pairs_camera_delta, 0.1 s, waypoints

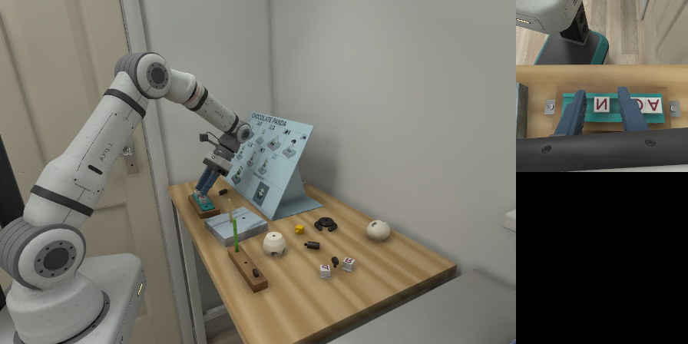R -182 55 965, -52 85 -5, -51 -26 82, 36. Camera 430, -5 -94 -33

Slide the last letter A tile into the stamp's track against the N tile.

position x=-7 y=-18 z=+2 rotation rx=+0.3 ry=-13.2 rz=-5.5
